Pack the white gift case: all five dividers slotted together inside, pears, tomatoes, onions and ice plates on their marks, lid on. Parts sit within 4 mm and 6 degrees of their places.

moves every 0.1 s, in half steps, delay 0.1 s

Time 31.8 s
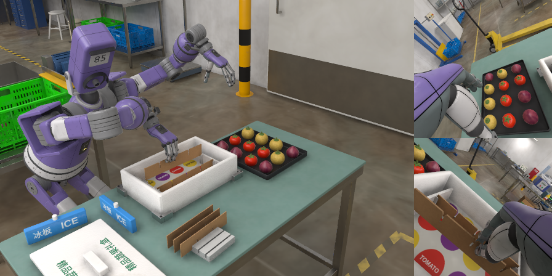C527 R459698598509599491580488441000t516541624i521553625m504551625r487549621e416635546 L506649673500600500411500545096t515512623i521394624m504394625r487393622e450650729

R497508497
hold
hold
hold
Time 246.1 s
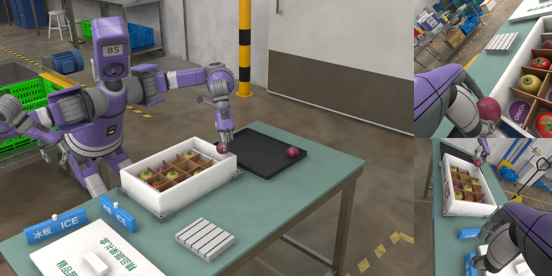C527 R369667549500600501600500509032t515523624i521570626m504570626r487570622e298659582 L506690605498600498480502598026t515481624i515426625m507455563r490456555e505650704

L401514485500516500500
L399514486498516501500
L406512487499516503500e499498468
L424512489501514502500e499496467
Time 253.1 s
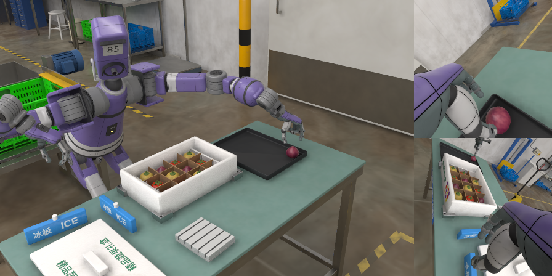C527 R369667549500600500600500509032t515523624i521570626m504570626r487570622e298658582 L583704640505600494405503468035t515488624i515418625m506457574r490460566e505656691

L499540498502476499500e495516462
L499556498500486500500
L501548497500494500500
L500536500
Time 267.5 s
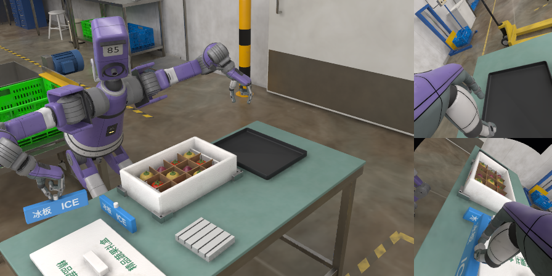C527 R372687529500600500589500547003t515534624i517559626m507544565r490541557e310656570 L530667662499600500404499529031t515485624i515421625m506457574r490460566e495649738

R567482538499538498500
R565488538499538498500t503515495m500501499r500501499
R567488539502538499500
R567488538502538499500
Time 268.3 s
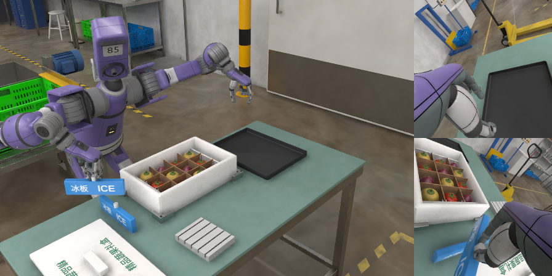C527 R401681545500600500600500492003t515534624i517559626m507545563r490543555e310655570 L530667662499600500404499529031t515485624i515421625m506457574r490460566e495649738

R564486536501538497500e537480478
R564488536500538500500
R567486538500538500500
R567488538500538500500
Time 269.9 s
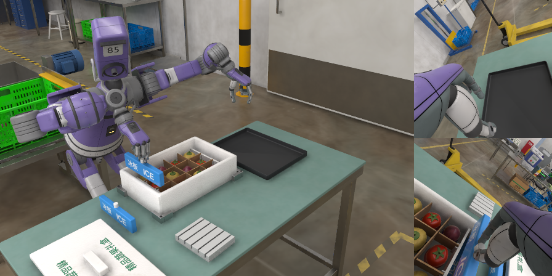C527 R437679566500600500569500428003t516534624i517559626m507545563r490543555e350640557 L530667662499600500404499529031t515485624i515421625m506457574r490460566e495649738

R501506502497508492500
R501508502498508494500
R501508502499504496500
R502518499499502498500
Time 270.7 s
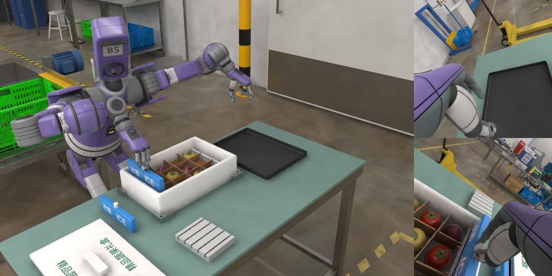C527 R438687566504600498566496425003t516534624i517559626m507545563r490543555e349643556 L530667662499600500404499529031t515485624i515421625m506457574r490460566e495649738

R497518497
R498516501
R500514500
R500514500
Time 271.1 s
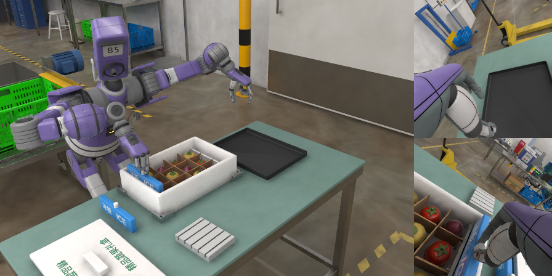C527 R437691565504600498566496425003t516534624i517559626m507545563r490543555e348646555 L530667662499600500404499529031t515485624i515421625m506457574r490460566e495649738

R500514500
hold
hold
Rt504515495
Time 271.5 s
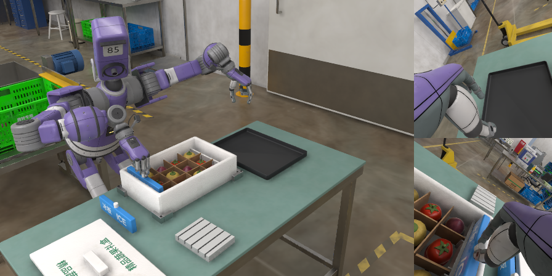C527 R437693565504600498566496425003t516534624i517559626m507545563r490543555e348647555 L530667662499600500404499529031t515485624i515421625m506457574r490460566e495649738

hold
R500500500
R500512500e503498501
R501524502
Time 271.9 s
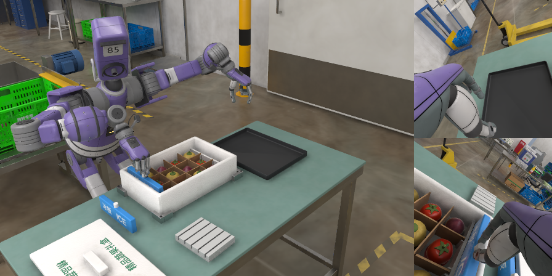C527 R437694565504600498566496425003t516534624i517559626m507545563r490543555e348647555 L530667662499600500404499529031t515485624i515421625m506457574r490460566e495649738

R501532502
R500536500
R500530500
R500520500
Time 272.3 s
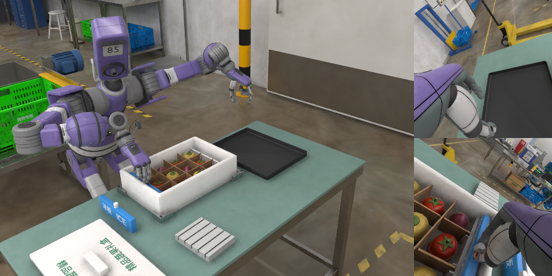C527 R437701565504600498566496425003t516534624i517559626m507545563r490543555e349650555 L530667662499600500404499529031t515485624i515421625m506457574r490460566e495649738

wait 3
R500500500t501508498i500492497
Rt499500500i500499500
Rt500499500i500501500
Rt501499500i501501500
Rt501498500i500502500
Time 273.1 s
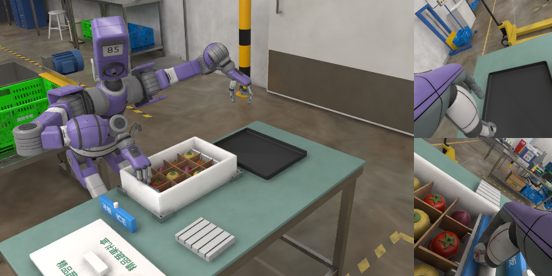C527 R437703565504600498566496425006t516532625i516561626m507545563r490543555e349651555 L530667662499600500404499529031t515485624i515421625m506457574r490460566e495649738

Rt501497500i500502500
Rt500494499i499507499m500499504r500498504
Rt499496499i499505499r500499505
Rt499498500m500499508r500499505
Rm500499507r500499506
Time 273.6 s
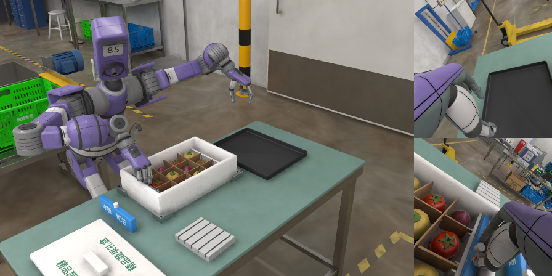C527 R437703565504600498566496425013t516527624i516566625m507544566r490542559e349651555 L530667662499600500404499529031t515485624i515421625m506457574r490460566e495649738

Rr500499505
Rr500499504
R500492500m500501502
R501476502
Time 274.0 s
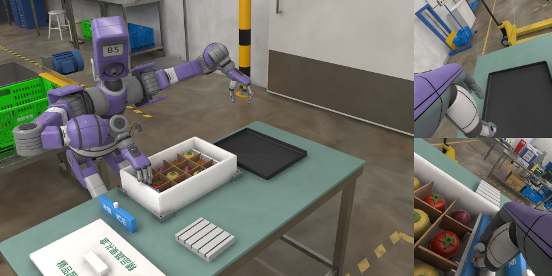C527 R437703565504600498566496425014t516526624i516567625m507543572r490540565e349651555 L530667662499600500404499529031t515485624i515421625m506457574r490460566e495649738

R511458507500504500500
R527442516500510500500e546462503
R550448527500520500500e582456504
R571474538500528500500e616468509
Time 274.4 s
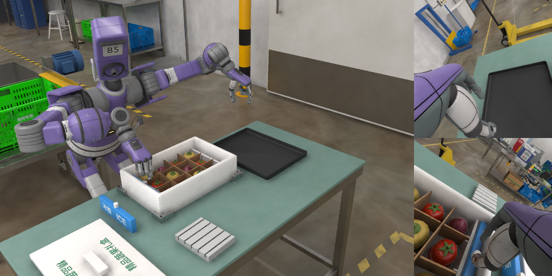C527 R440694567504600498563496422014t516526624i516567625m507544574r490540566e353647555 L530667662499600500404499529031t515485624i515421625m506457574r490460566e495649738

R587498545502534499500e634482517
R590512550502536499500e639490531
R590518550501536497500e635500543
R588520549501536497500e625506552
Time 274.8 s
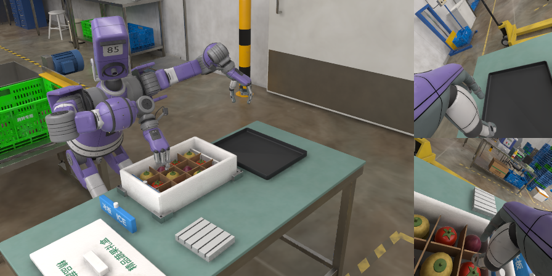C527 R457692576504600499542497409014t516526624i516567625m507544574r490540566e380642559 L530667662499600500404499529031t515485624i515421625m506457574r490460566e495649738

R590520550501536497500
R590518550499534498500
R590520550499534498500
R587518547501534497500
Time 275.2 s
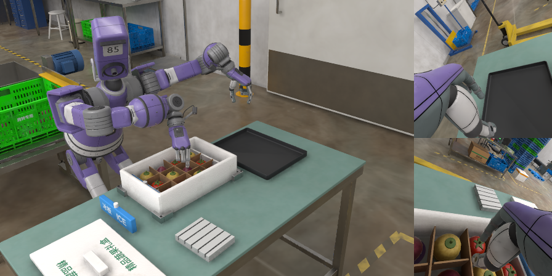C527 R474696586504600499520498402014t516526624i516567625m507544574r490540566e406644572 L530667662499600500404500529031t515485624i515421625m506457574r490460566e495649738

R579518542501530497500e579516588
R567516538499526498500
R551510528499520498500
R537506519499514498500
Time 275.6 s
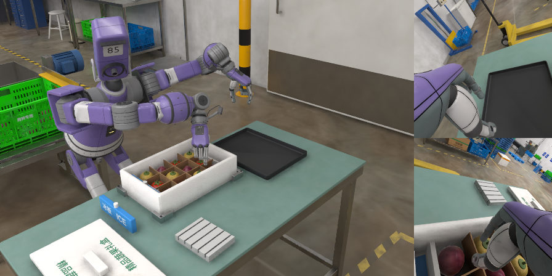C527 R492700596504600498496498400014t516526624i516567625m507544574r490540566e424648592 L530667662499600500404499529031t515485624i515421625m506457574r490460566e495649738

R523504511499508498500
R510502505499504498500
hold
hold
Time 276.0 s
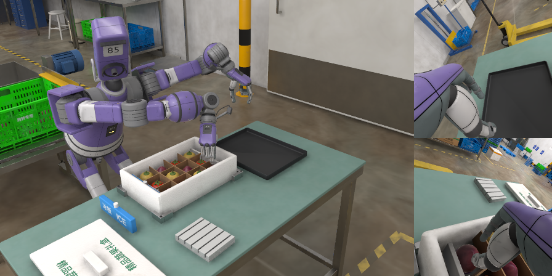C527 R499701600505600497486498401014t516526624i516567625m507544574r490540566e429650600 L530667662499600500404499529031t515485624i515421625m506457574r490460566e495649738

R501516497501500497500t499497500i499503500
R501530496t499491500i499509500
R501536496t500490500i500509500
R500536500t500493500
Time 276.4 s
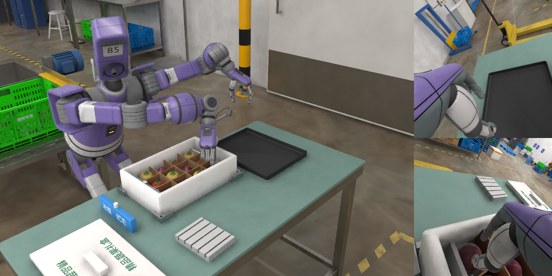C527 R499704599506600498486499401019t515523625i515571625m507544574r490540566e429652600 L530667662499600500404499529031t515485624i515421625m506457574r490460566e495649738

R501532502
R500524500i500502500
R502514499
R502508499
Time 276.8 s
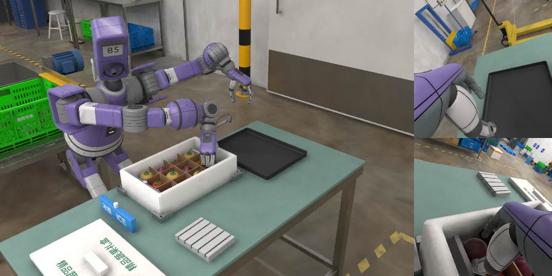C527 R499710599506600498486499401027t515518624i515576625m507544574r490540566e429656599 L530667662499600500404499529031t515485624i515421625m506457574r490460566e495649738

Rt500497500
hold
Rt500496500i500502500
Rt500498500i500498500
Rt500499500i500495500
hold
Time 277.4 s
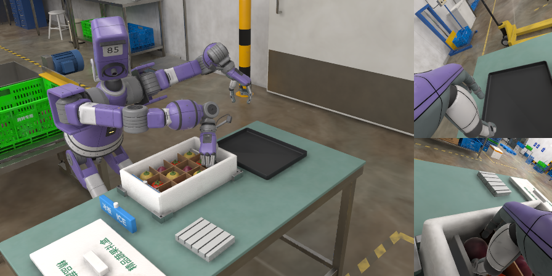C527 R499711599507600498485499401026t514518624i514575625m507544574r490540566e429656599 L530667662499600500404499529031t515485624i515421625m506457574r490460566e495649738

Ri501495500
Ri500495500
Rt501501501i500498500
Rt502506500i501495499m500500498r500500499
Rt501507500i501494499m500500497r500500497
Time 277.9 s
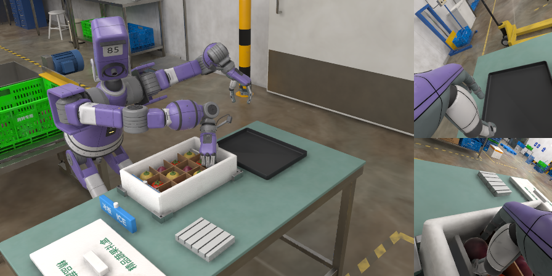C527 R499711599506600498486499401025t514518624i515571626m507544574r490540566e429656599 L530667662499600500404499529031t515485624i515421625m506457574r490460566e495649738

Rm500500497
R500506500t501506499m500500497r500500497
Rm500500497r500500497
R499506498m500500497
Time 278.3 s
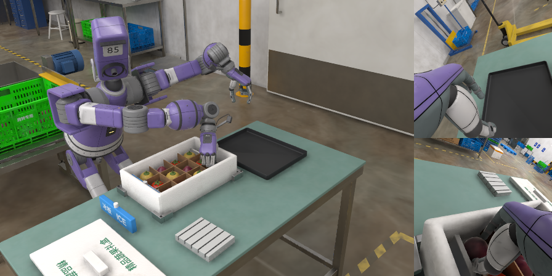C527 R499711599506600498486499401023t514519624i515571625m507544570r490540562e429656599 L530667662499600500404499529031t515485624i515421625m506457574r490460566e495649738

Rm500500497r500501498
R497506497
hold
R497506497m500500499r500501498
hold
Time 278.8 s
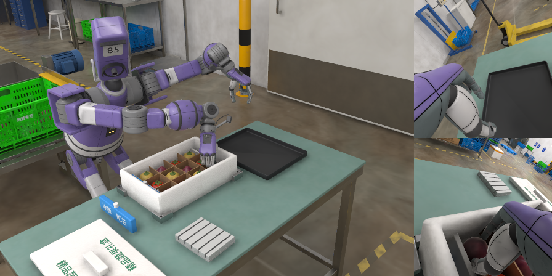C527 R499711599506600498486499401024t515519624i515571625m507544567r490541560e429656599 L530667662499600500404499529031t515485624i515421625m506457574r490460566e495649738

hold
R499504498t499505500i500496499
R499502498t500502500i500499500
Rt500499500i500501500r500500501
R499500498t500499500i500502500
R499494498t500498500i500502500
R499486498t500497500i500503500
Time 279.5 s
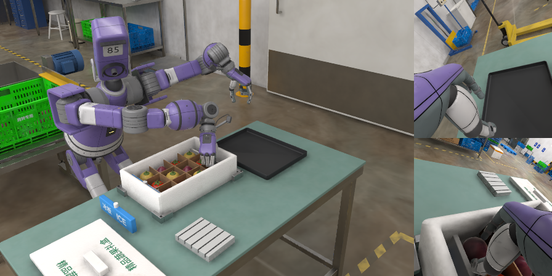C527 R498711599506600498486499401025t516518624i515571625m507544566r490542558e429656599 L530667662499600500404499529031t515485624i515421625m506457574r490460566e495649738

R499474498t500497500i500503500
R497462497500498500500t499499500i500504500m500500504r500499503
R487442492500496500500t499501500m500500506r500499505
R475428484500492500500m499500506r500499505
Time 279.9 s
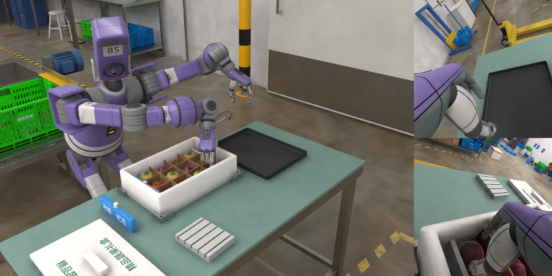C527 R498705598506600498486499401030t515515624i515575625m507544567r490542560e428653598 L530667662499600500404499529031t515485624i515421625m506457574r490460566e495649738

R454430468501486502500m499500504r500499504
R434446454499480503500e435450419 Le500500500
R422470443499476503500m500500502e417434417
R414490440501472504500e404446418
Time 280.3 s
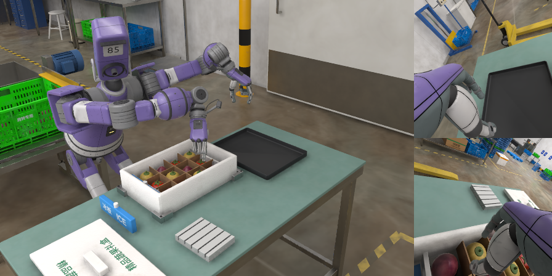C527 R489691592506600498496498400029t515516624i515577625m506544573r490540565e419644585 L530667662499600500404499530031t515485624i515421625m506457574r490460566e495649738

R412502440501472504500e399472422
R412504440501474504500e395492427
R412504438501472504500e386500433
R412504438501472502500e381504443
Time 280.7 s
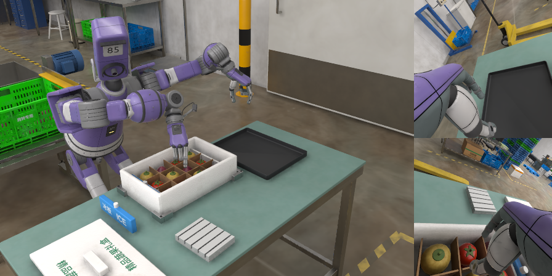C527 R470691579504600499517498401029t515516624i515577625m506544574r490540566e397637568 L530667662499600500404499529031t515485624i515421625m506457574r490460566e495649738

R412506440499474503500e381512454
R412506440499474504500e380524463
R412504438501472504500e371528472
R411506436501472502500e365526485
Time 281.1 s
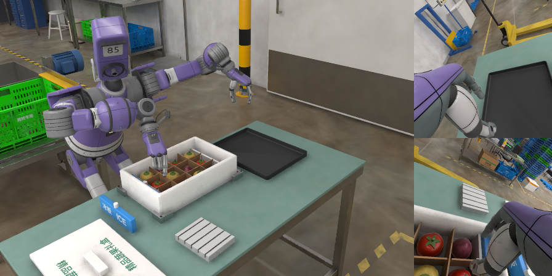C527 R451691566503600499537498407029t515516624i515577625m506544574r490540566e372639557 L530667662499600500404499529031t515485624i515421625m506457574r490460566e495649738

R412506440499474503500
R412504440499474503500
R414504440501474502500
R420506444501474502500
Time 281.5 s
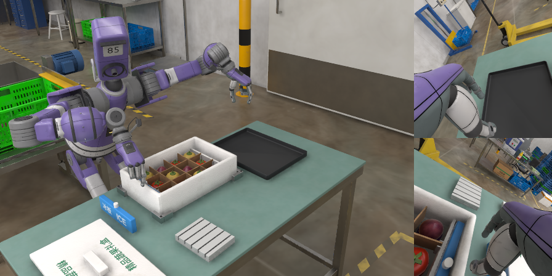C527 R432693552502600500555499417029t515516624i515577625m506544574r490540566e343646556 L530667662499600500404499529031t515485624i515421625m506457574r490460566e495649738

R429506451499478503500
R443508461499482503500
R465518474501488502500
R483524487
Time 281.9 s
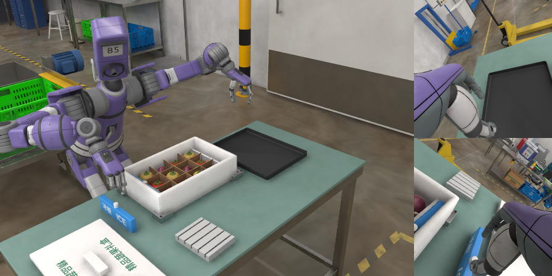C527 R417694542501600500568499427029t515516624i515577625m506544574r490540566e324652562 L530667662499600500404499529031t515485624i515421625m506457574r490460566e495649738

R494518496
hold
hold
R500500500
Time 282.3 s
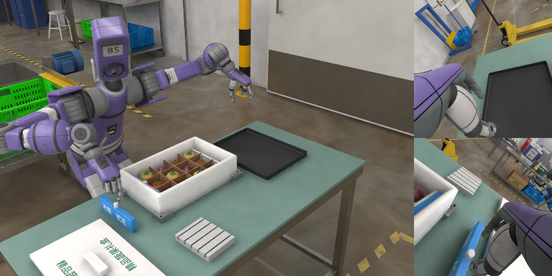C527 R415697540500600500570500428029t515516624i515577625m506544574r490540566e322653563 L530667662499600500404499529031t515485624i515421625m506457574r490460566e495649738

R500502500t500503500i500497500
R500510500t500508500i500492500
R500520500t500505500i500494500e501500502
R502524499t501505499i501495499m500500499r500500499e503498501
R502524499t500500501i500498500m501500500r500500501
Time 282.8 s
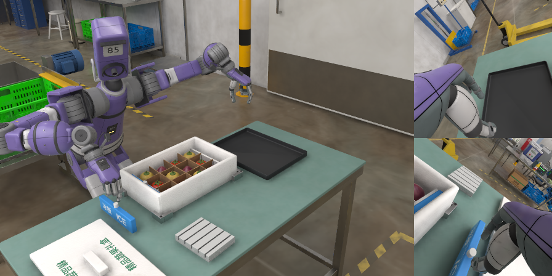C527 R415699540500600500570500428022t515521624i515572625m506544574r490540566e322653563 L530667662499600500404499529031t515485624i515421625m506457574r490460566e495649738

R500524500t500502500i500496500m500500501r500500501
R500524500t500503500m500500501
R502522499t500505500i500496500
R502520499
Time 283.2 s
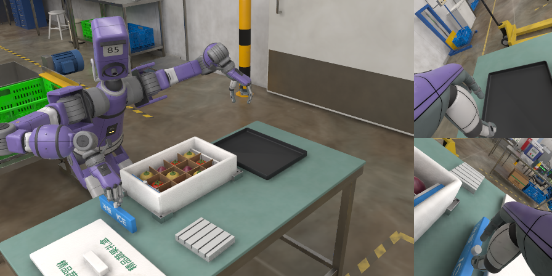C527 R415705540500600500570500428017t515524624i515567625m506543575r490540566e322654563 L530667662499600500404499529031t515485624i515421625m506457574r490460566e495649738

R500512500i500497499m500500499r500500499
R500504500i499500500r500501500
Rt500503499i500498499
Rt501507498i501494499m500500498r500500498
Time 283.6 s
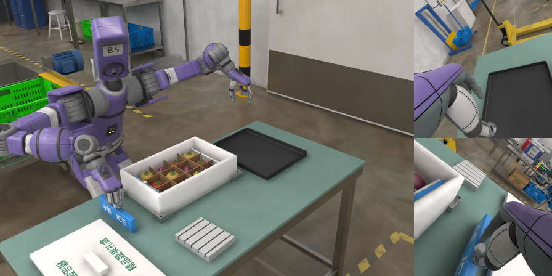C527 R415707540500600500570500428012t515528624i515565625m506543574r490541566e322655563 L530667662499600500404499529031t515485624i515421625m506457574r490460566e495649738

Rt500500501i500501500m500500501r500499500
Rt499498501i499503501
Rt499496501i499499501r500500501
Ri500497501
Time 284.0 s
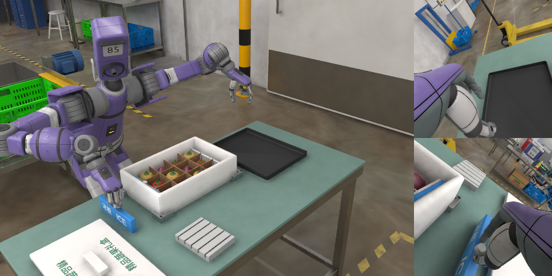C527 R415707540500600500570500428009t515530624i515564625m507543574r490540566e322655562 L530667662499600500404499529031t515485624i515421625m506457574r490460566e495649738

Ri501495500
Ri501494500
Ri500494500
Ri500494500
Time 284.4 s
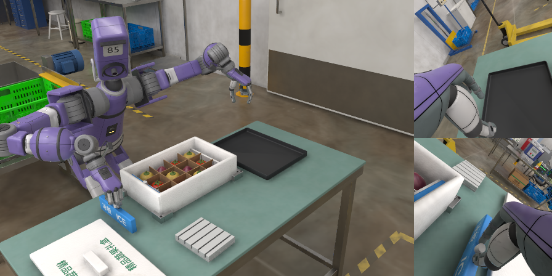C527 R415707540500600500570500428009t515528625i516560626m507543575r490540566e322655562 L530667662499600500404499529031t515485624i515421625m506457574r490460566e495649738

Rt501504499i501495498
Rt501510497i502491496m500500498r500500498
Rt501516496i502487494m500500497r500500497
Rt501516495i502486494m500500497r500500497
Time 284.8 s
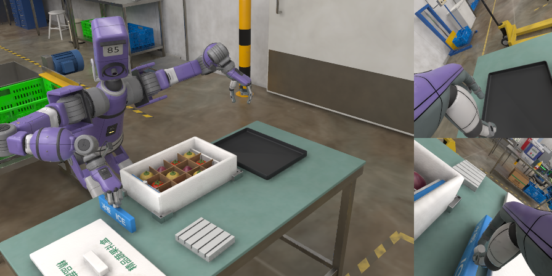C527 R415707540500600500570500428005t515530624i516556625m507544574r490540565e322655563 L530667662499600500404499529031t515485624i515421625m506457574r490460566e495649738

Rm500500497r500500497
Rt502515496m500500497r500500497
R500486500m500500497r500500497
R500462500m500500497r500500497
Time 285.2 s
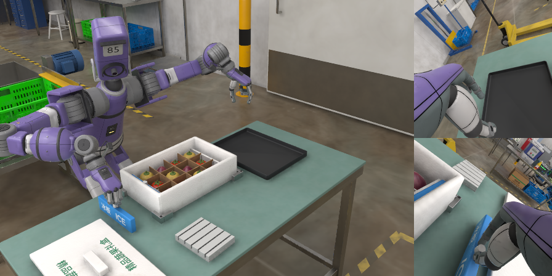C527 R415707540500600500570500428004t515530624i516556625m507544570r490540561e322655563 L530667662499600500404499529031t515485624i515421625m506457574r490460566e495649738

R502430499
R500406500m500500497r500501498
R510394509
R523398523m500500497r500501498e531458491
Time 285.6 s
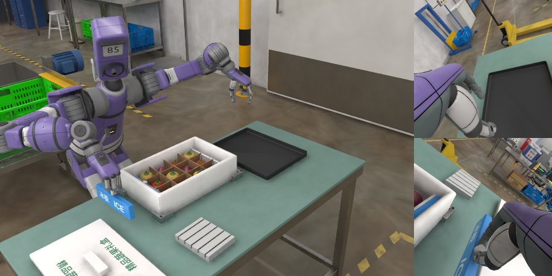C527 R415691540500600500570500428005t515530624i516555625m507544566r490541558e322652563 L530667662499600500404499529031t515485624i515421625m506457574r490460566e495649738

R543418542e544454486
R563450562e568456482
R576478575m500501498r499502499e578460480
R578494576e586464484
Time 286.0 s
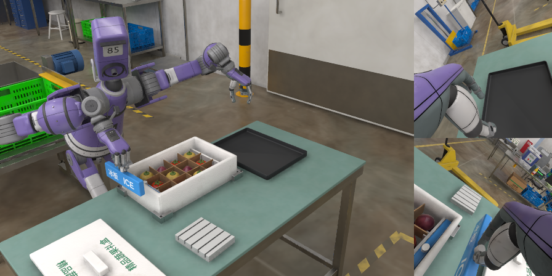C527 R424677549500600500570500428005t515530624i516555625m507544564r490542556e332643560 L530667662499600500404499529031t515485624i515421625m506457574r490460566e495649738

R580500580e594464489
R580504580
R579502578
R579502578
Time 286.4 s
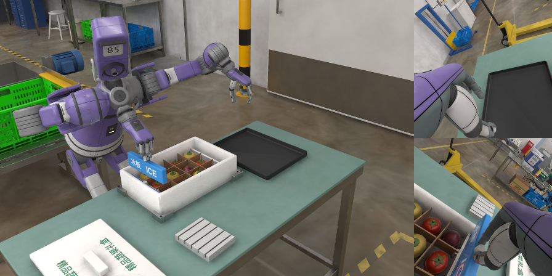C527 R441677566500600500570500428005t515530624i516555625m507545563r489543555e352636557 L530667662499600500404499529031t515485624i515421625m506457574r490460566e495649738

R577502578e605474519
R577502578e603476526
R577500578e605478537
R581500581e605484543
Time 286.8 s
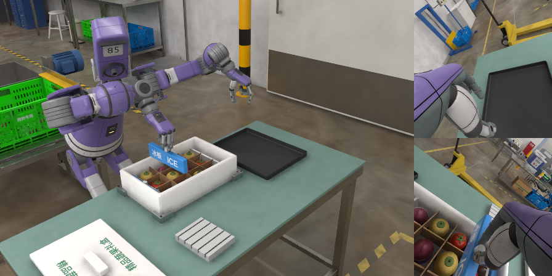C527 R460678585500600500570500428005t515530624i516555625m507545563r489543555e375631561 L530667662499600500404499529031t515485624i515421625m506457574r490460566e495649738

R580502580e601488551
R579502578e594492555
R579502578e590496561
R577500576499502498500e583500566
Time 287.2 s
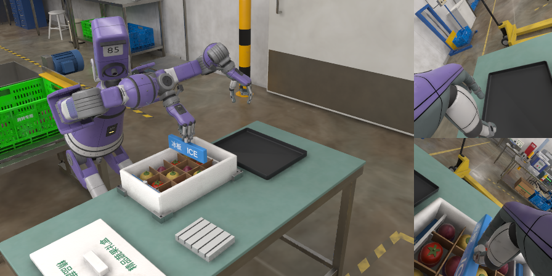C527 R477678602499600500569500428005t515530624i516555625m507545563r489543555e397628572 L530667662499600500404499529031t515485624i515421625m506457574r490460566e495649738

R568502569e573502565
R558500560e559508557
R546500545e547524541
R534500535e534522530
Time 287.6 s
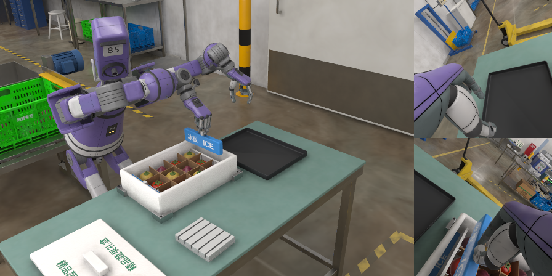C527 R491679617500600500569500427005t515530624i516555625m507545563r489543555e413628586 L530667662499600500404499529031t515485624i515421625m506457574r490460566e495649738

R520500520e519512518
Ri502487495
hold
hold
